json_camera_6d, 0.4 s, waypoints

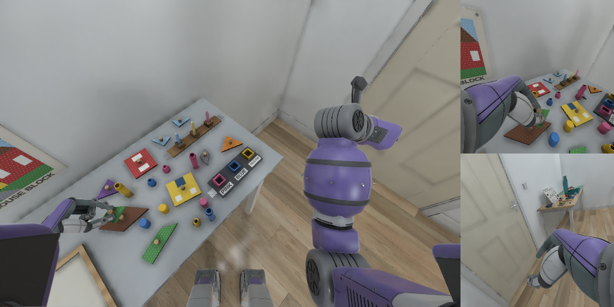R 382 -75 512, 38 -24 89, 87 43 -26, 26, tips 15 18 124, 15 75 126, 6 44 75, -10 40 66. L -305 147 473, 59 17 79, 41 78 -47, 2, tips 15 -35 124, 16 -59 125, 7 -44 69, -10 -41 61. Base. Head 0 59. Camera 591, 0 -52 -86
{"right": {"position": [0.382, -0.075, 0.512], "rotation": [0.319, -0.873, -0.369, 0.866, 0.427, -0.260], "gripper": 0.026, "thumb": [0.015, 0.018, 0.124], "index": [0.015, 0.075, 0.126], "middle": [0.006, 0.044, 0.075], "ring": [-0.010, 0.040, 0.066]}, "left": {"position": [-0.305, 0.147, 0.473], "rotation": [0.700, -0.597, -0.391, 0.407, 0.784, -0.468], "gripper": 0.002, "thumb": [0.015, -0.035, 0.124], "index": [0.016, -0.059, 0.125], "middle": [0.007, -0.044, 0.069], "ring": [-0.010, -0.041, 0.061]}, "base": [0.000, 0.000, 0.000], "head": [0.001, 1.029]}

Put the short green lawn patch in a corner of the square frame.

{"right": {"position": [0.382, -0.075, 0.512], "rotation": [0.311, -0.876, -0.369, 0.870, 0.419, -0.260], "gripper": 0.026, "thumb": [0.015, 0.019, 0.124], "index": [0.015, 0.075, 0.126], "middle": [0.006, 0.044, 0.074], "ring": [-0.010, 0.040, 0.067]}, "left": {"position": [-0.312, 0.169, 0.466], "rotation": [0.699, -0.597, -0.393, 0.404, 0.784, -0.472], "gripper": 0.000, "thumb": [0.016, -0.039, 0.124], "index": [0.017, -0.055, 0.125], "middle": [0.006, -0.044, 0.069], "ring": [-0.010, -0.041, 0.061]}, "base": [0.000, 0.000, 0.000], "head": [0.001, 1.028]}
